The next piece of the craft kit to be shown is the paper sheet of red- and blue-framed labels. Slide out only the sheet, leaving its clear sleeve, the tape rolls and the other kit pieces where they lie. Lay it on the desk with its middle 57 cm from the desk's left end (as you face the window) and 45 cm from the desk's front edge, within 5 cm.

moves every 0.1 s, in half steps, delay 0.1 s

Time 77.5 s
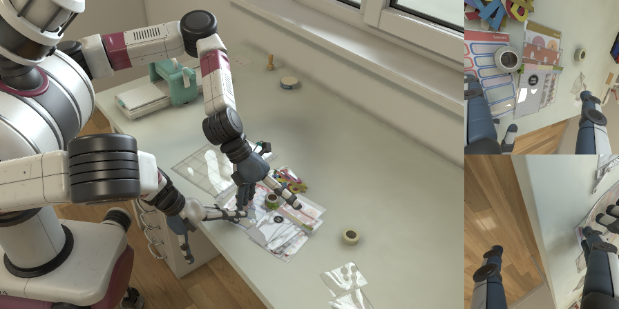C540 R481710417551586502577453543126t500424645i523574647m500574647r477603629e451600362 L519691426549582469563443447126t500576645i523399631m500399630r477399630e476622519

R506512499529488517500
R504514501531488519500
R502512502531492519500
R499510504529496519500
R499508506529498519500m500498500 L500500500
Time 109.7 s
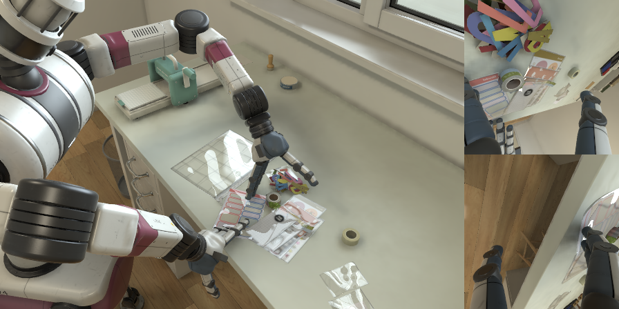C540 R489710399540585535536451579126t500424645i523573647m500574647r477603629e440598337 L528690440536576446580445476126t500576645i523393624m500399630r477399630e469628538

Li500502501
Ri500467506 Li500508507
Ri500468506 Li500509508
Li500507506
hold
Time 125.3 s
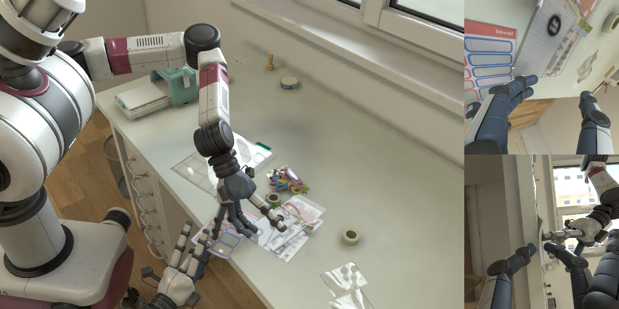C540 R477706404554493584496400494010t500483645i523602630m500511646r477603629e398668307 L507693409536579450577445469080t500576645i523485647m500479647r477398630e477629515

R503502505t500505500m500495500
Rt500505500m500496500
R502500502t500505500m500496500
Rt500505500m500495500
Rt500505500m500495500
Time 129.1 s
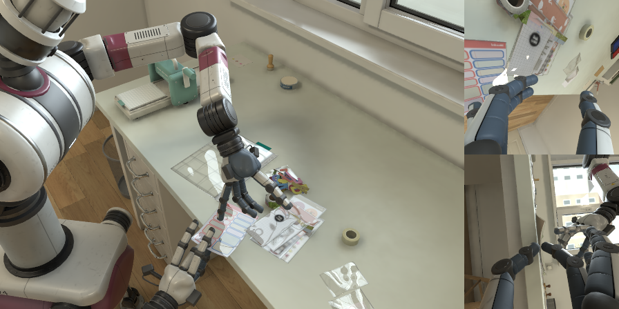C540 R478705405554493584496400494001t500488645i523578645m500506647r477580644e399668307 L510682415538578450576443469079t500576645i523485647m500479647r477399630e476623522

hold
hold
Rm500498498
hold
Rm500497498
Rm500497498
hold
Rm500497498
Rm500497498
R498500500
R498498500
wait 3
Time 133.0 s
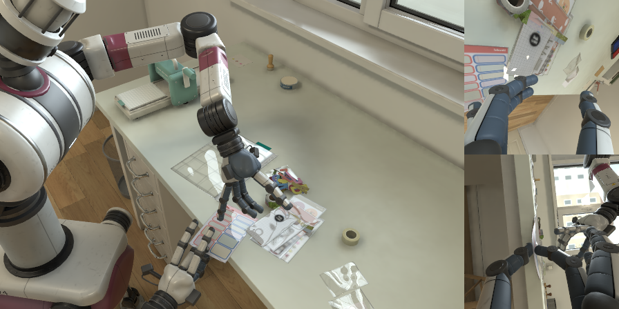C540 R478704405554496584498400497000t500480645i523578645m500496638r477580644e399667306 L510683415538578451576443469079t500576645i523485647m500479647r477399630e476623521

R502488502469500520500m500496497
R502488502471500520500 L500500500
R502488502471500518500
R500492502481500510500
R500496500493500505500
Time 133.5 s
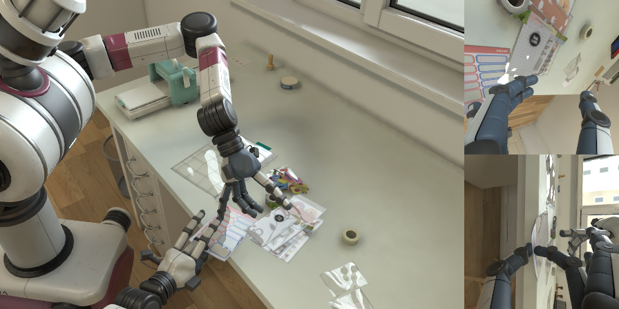C540 R478702405552527581515404523000t500480645i523578645m500495637r477580644e401654302 L510682415538578451576443469079t500576645i523485647m500479647r477399630e476623521

hold
Rm500496497
hold
Rt500497500
hold
Rm500497497
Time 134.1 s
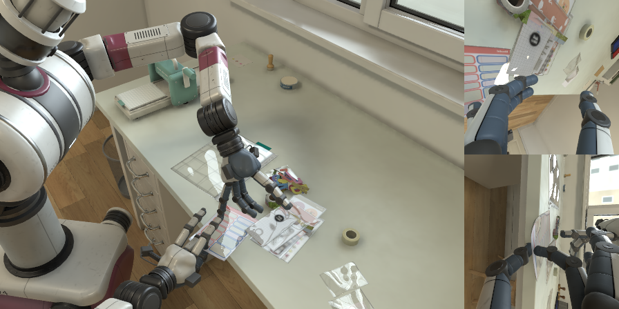C540 R478701405552531580517405526000t500479645i523578645m500495637r477580644e402652302 L510682415538578450576443469079t500576645i523485647m500479647r477399630e476623521

hold
Rm500498498
Rm500498498
Rm500498498
Rm500498498
Rm500498498
Rm500498498
Rm500498498
Rm500498498
Rm500498498
Lt500501500m500499500
Rm500499498 Lt500504498i500487503m500488502
Lt500513492i500463504m500469503r500500499
Lt500521485i500430492m500445496r500499499
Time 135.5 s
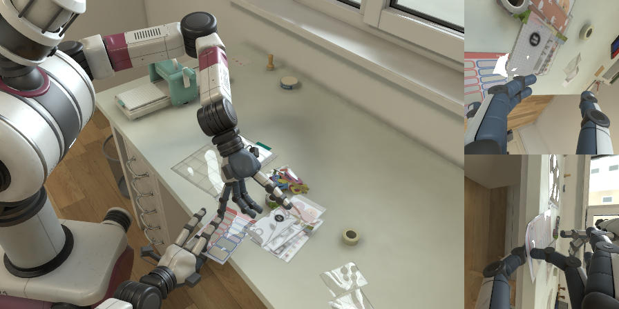C540 R478701405552531580517405526000t500476645i523578645m500490631r477580644e402652302 L510682415538578450576443469088t500578644i523478649m500472648r477399630e476623522

Rt500501499 Lt500523482i500431482m500439486r500499498
Rt500502499 Lt500516486i500451478m500455483
Rt500502499 Lt500509491i500475484m500472483
Rt500503499 Lt500503496m500485488
Rt500504498 Lt500505495i500495496m500492493
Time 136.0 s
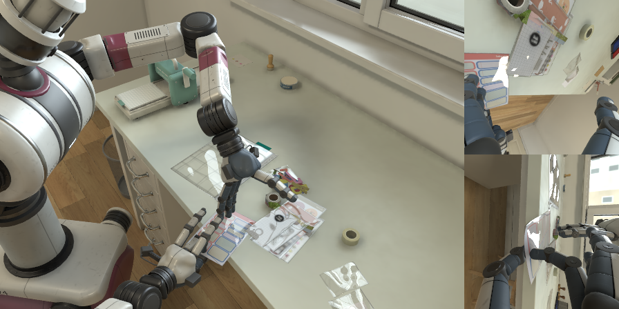C540 R478701405552531580517405526000t500477645i523578645m500490630r477580644e402652302 L510682415538578450576443469126t500596630i523400631m500403633r477400630e476623522

Lt500505495m500496497
Lt500504496
hold
hold
hold
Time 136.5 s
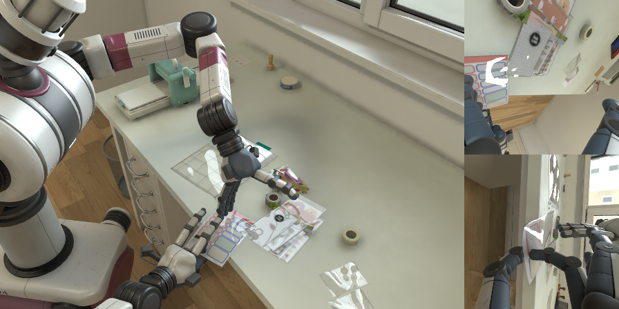C540 R478701405552531580517405526000t500477644i523578645m500489628r477580644e402652302 L510682415538578450576443469126t500601625i523398628m500398628r477400630e476623522

Rt500503498
R502500502498500502500
R503502505488500508500 L503502503
R504500509481500514500 L507504508
R506500511476500517500 L513506515498500502500
R508500510472500516500e552444513 L517508518
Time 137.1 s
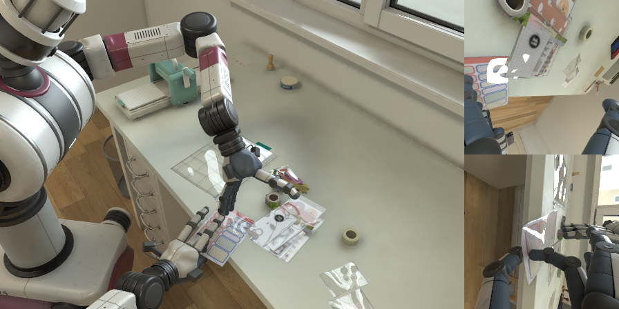C540 R479702407549541577523409535000t500477643i523578645m500488628r477580644e405649302 L511683416538578450576443469126t500601625i523397628m500397628r477400630e475623522

R508500510472500516500 L519510518497500503500
R506500510474500517500 L519512518496500501500
R503502507483500513500 L514516513498500502500
L507520508
L502522502
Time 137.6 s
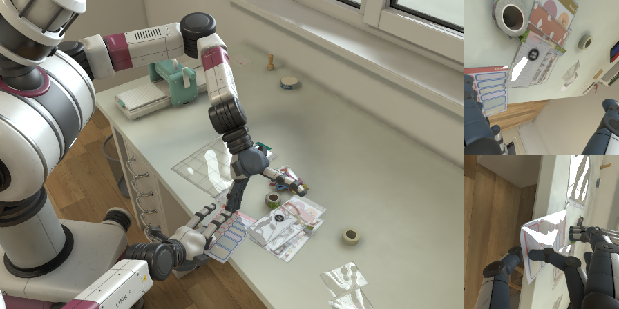C540 R480702409543562566534421552000t500477643i523578645m500488628r477580644e417637306 L515686420536577448577444470126t500601625i523397628m500397628r477400630e474626526

L502520502
L502516500
L500514498
L500510498
hold
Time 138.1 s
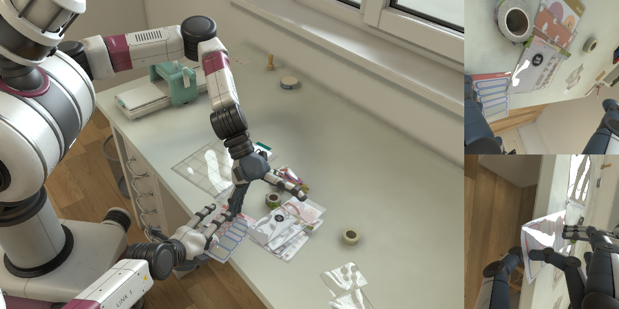C540 R480702408543562566534421552000t500477643i523578645m500488628r477580644e418636307 L515690421536578449577444470126t500601625i523397628m500397628r477400630e474628526

L500508500
L500508500
hold
Li500501500
L500506500497500497500
hold
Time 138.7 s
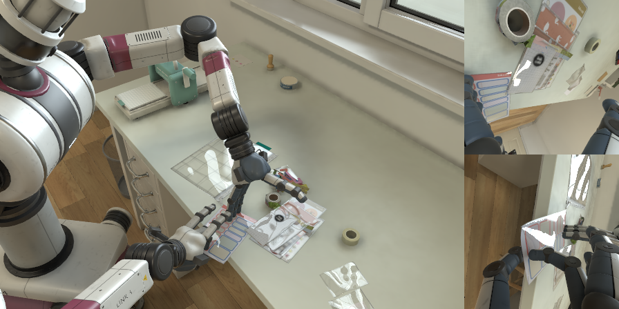C540 R480703408543562566534421552000t500477643i523578645m500488628r477580644e418637307 L515690421535579449578446469126t500601625i523398629m500397628r477400630e475627525

hold
Rt500467502i500524484m500536519r500522485 Li500498499
Rt500471502
Rm500529513 Li500498499
Rt500488499
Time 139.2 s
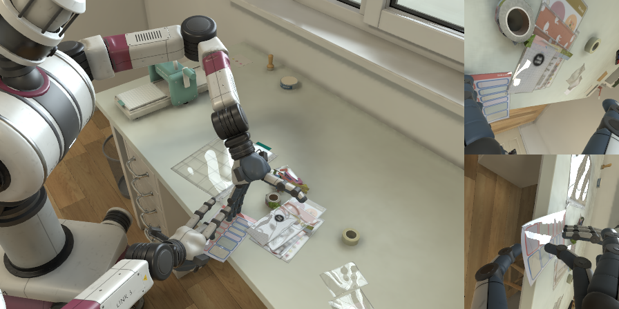C540 R480702408543562566534421552045t500455646i523598633m500517645r477599632e418637307 L515690420535578449578445469126t500601625i523397629m500397628r477400630e475627525

Rt500494499i500503498
Rt500499499
Rt500505499
Rt500511499 Li500500499
Rt500514500
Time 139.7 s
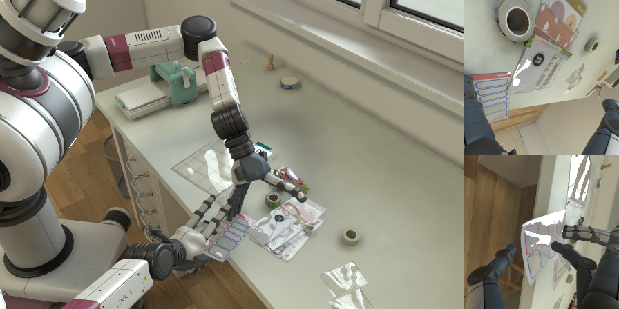C540 R480702408543562566534421552057t500449645i523603629m500523647r477602629e418636307 L515690420535578449578445470126t500601625i523397628m500397628r477400630e475628525

Rt500513500 Li500501499
Rt500512500
Rt500512500
Rt500512500 Li500496497
Rt500504499i500499501m500493498 Li500495496
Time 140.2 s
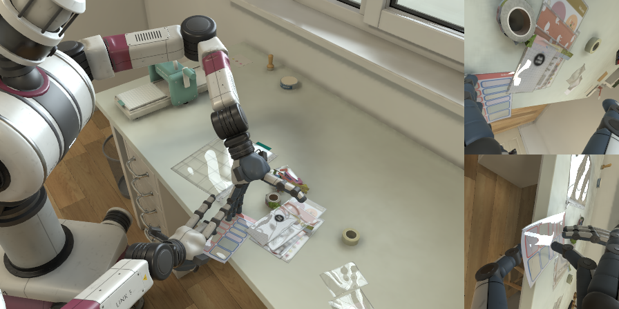C540 R480702408543562566534421552039t500467645i523603629m500523647r477602629e418636307 L515690421535579449578446470126t500601625i523402631m500397628r477400630e475627525

Rt500513496i500496503m500479492r500496504 Li500494495
Rt500502500i500499500m500498500r500501500
Rt500509498i500498502m500493498r500497502
Rt500499502i500503498m500513504r500501499 Li500495495
R500500498502500498500t500499501r500503497
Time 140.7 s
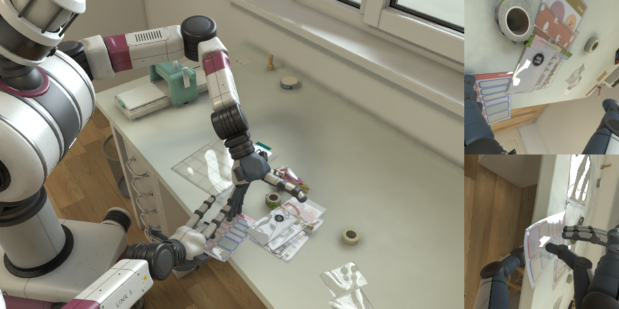C540 R480702408543562566534421552019t500477644i523601631m500513644r477599632e418636307 L515690420535578449578445470126t500601625i523400630m500397628r477400630e475628525

R498502498508500493500r500503498 Li500494495
R497504495515500489500r500504496 L502508500
R495506493524500485500r500503497 Li500493494
R496508491528500484500r500502498
R494510490531500482500 Li500497497
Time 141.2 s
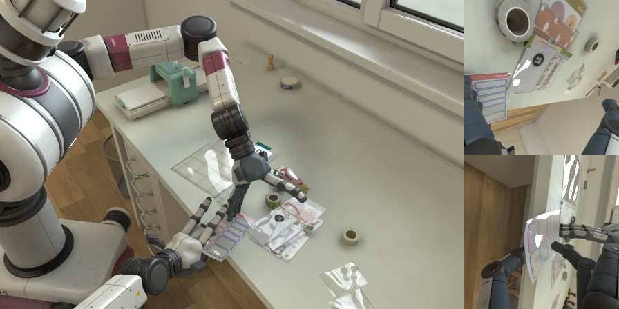C540 R479703407547549573527413541031t500475645i523602629m500524647r477602629e412643304 L515690420535578449578445470126t500601625i523396627m500397628r477400630e475628525

R494508490531500480500 Li500498498
R494510490529500480500
R496510489529500480500e471546504 Li500499498
R496510491531500480500 Li500499499
R498508491531502480500 Li500499499
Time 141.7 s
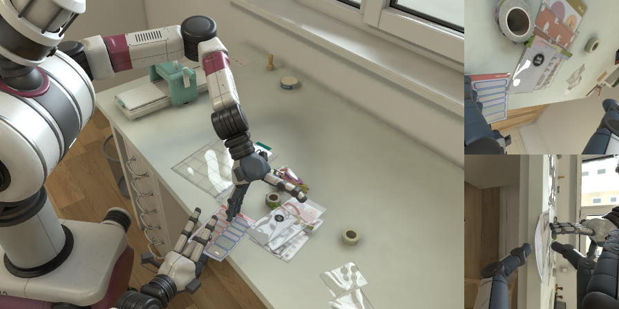C540 R478704405553519583510402516031t500475645i523602629m500524647r477603629e401658303 L515690420535578449578445470126t500601625i523396628m500397628r477400630e475628525

R495508493529500482500
R495510493529500482500 Li500500499
R495510493531500482500
R497508493526500483500 Li500500499
R499506496519500488500
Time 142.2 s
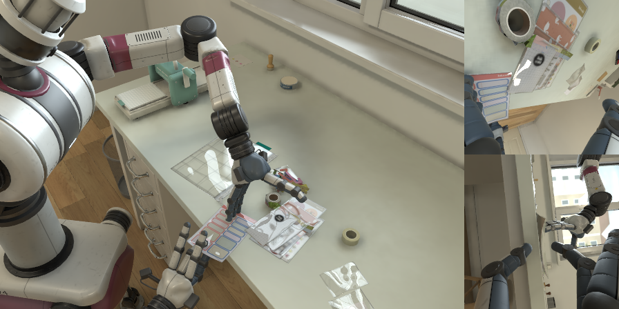C540 R477706403554488584494401490031t500475645i523602629m500524647r477603629e399667307 L515690421535579449578445470126t500601625i523398629m500397628r477400630e475628525

R498504498512500492500
hold
Li500497497
R502500500
Li500496497
hold
Li500497497
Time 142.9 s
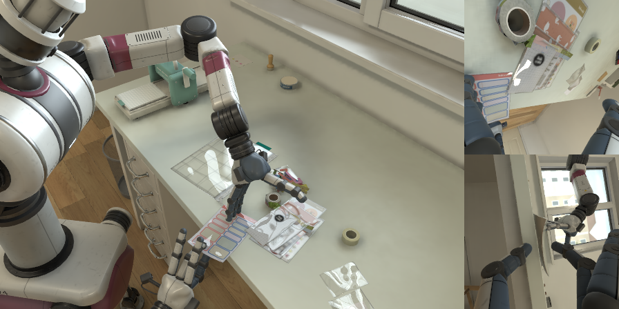C540 R476706403553480582489402483031t500475645i523602629m500524647r477603629e400671309 L515690420535578449578445470126t500601625i523398629m500397628r477400630e475628525

hold
hold
R498500500495502503500t500504500m500495500 Li500499499
R496498499490504506500 Li500499499
R494496499488506508500t500504500m500495500
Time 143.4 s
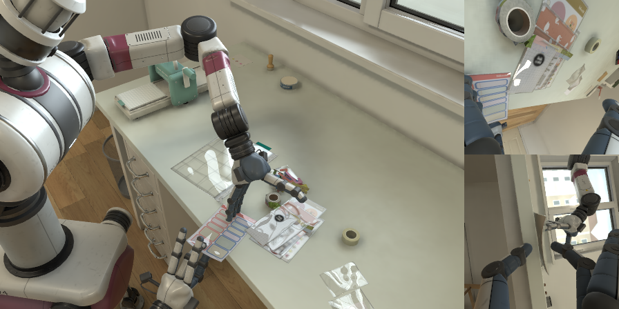C540 R476706403554482582490402485028t500476645i523602629m500522647r477603629e400671309 L515690421535579449578445470126t500601625i523397628m500397628r477400630e475628525

R492496500488506508500t500504500m500495500
R492496500488506508500t500504500m500495500 Li500500499
R494498499490504508500t500504500m500495500 Li500501500
R496500499492502507500t500504500m500495500
Rt500504500m500495500
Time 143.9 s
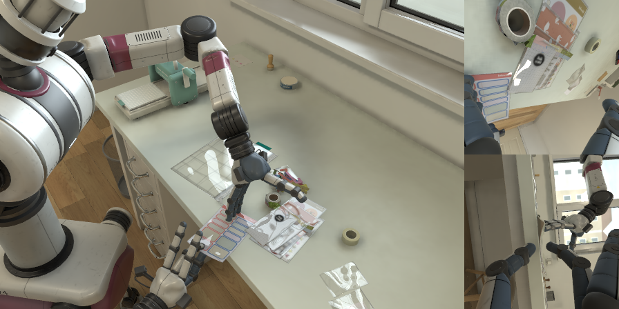C540 R474705403558494581497400495015t500482645i523602629m500515647r477603629e395667305 L515690421535579449578445470126t500601625i523399629m500397628r477400630e475628525

R500500500500500500500t500504500m500495500 Li500498498
Rt500504500m500495500
Rt500504500m500495500
Rt500504501m500494500
Rt500504501 Li500498498
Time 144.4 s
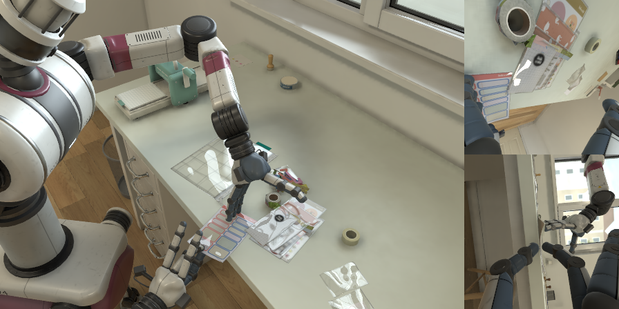C540 R474705403559495581497400496003t500487645i523602629m500507647r477603629e395667305 L515690421535579449578445470126t500601625i523398629m500397628r477400630e475628525

Rt500505500
Rt500506500m500495500 Li500497497
Rt500507499m500494499
Rt500507499m500496499 L502504500
Rt500512494i500499501m500482491r500498502 L500496500
Rt500521489i500496503m500469481r500494505 L498492498
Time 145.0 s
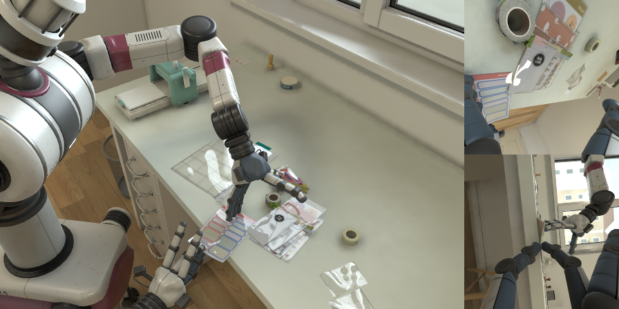C540 R474705402559495581497400496000t500490647i523602629m500506649r477603629e395667305 L515690421535579449578445470126t500601625i523398629m500397628r477400630e475628525

Rt500528483i500493506m500459470 L495488493
Ri500494505m500459471r500494505 L494492490i500498499
Ri500494505r500494505 L494500490i500499499
Rt500527484i500494505r500493505 L495508493
Ri500494504r500493505 L499514496
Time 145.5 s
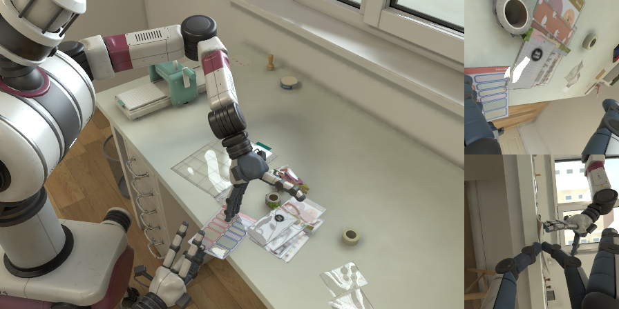C540 R474705403559495581497400496000t500491646i523595635m500506648r477595635e395667305 L514689419536577448577444470126t500601625i523397628m500397628r477400630e475627525

Rr500493504 L500514498
Ri500496502r500494504 L500512500
Ri500495503r500494503
Ri500494503r500495503
Ri500495503 L502510500
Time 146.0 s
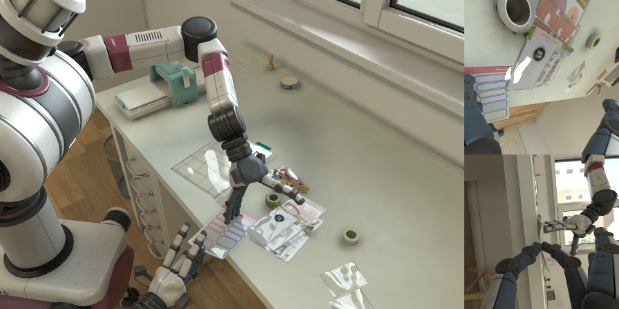C540 R474705403559495581497400496000t500491646i523587641m500506648r477585642e395667305 L514690418536578449578445470126t500601625i523399629m500397628r477400630e475628524

Ri500496502r500497501 Li500498498
Ri500496502 Li500497498
hold
Rr500497501 Li500497498
Ri500498501m500460471
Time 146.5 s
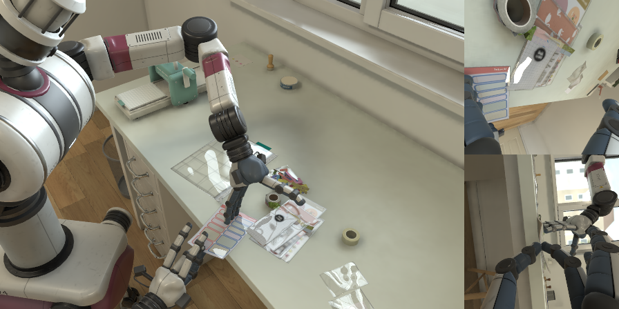C540 R474705403559495581497400496000t500491646i523580644m500506648r477579644e395667305 L514690418535578449578445470126t500601625i523397628m500397628r477400630e475628524

hold
R500500498
R498500498i500499500
R499500496 Li500501500
R497500495i500499500
R497500493
R495502493
R496502491
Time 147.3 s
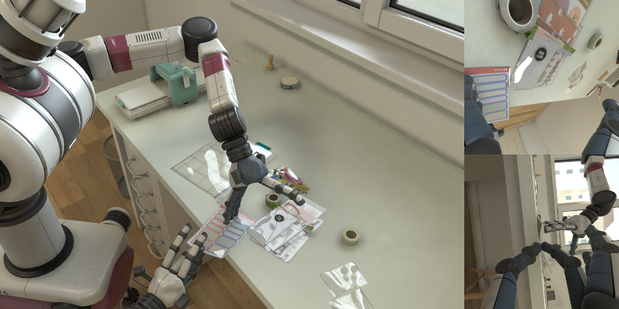C540 R473705402559495581497400496000t500491646i523578645m500506648r477578645e394666305 L514690418535578449579446470126t500601625i523398628m500397628r477400630e475628524

R496502491
R496500491e488500497
R495502493
R495502493
R495502493
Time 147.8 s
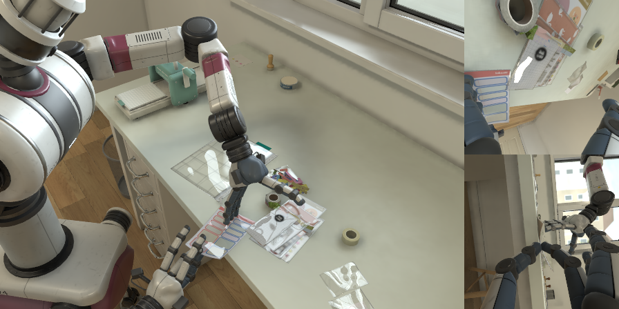C540 R473705401559495581497400496000t500491646i523578645m500506648r477578645e393666304 L514690418535578449579446471126t500601625i523398629m500397628r477400630e475628524

hold
hold
hold
L502502500t500494506i500509505m500509505r500509505
L503496503t500489510i500513509m500514509r500513509
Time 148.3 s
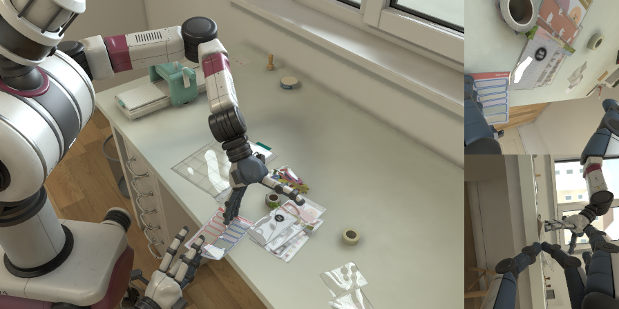C540 R472705400559495581497400496000t500491646i523578645m500506648r477578645e392666304 L514690418535579449579446471126t500601625i523398629m500398629r477400630e475628523

L505486505i500513509m500513509r500513509
L507476508t500489509i500512508m500512508r500511507
R502498502 L515466518t500488509i500510506m500512508r500513508
R502498502 L522464529t500488508i500514508m500514508r500514507
R503494505 L524468540t500487508i500513506m500513506r500512505
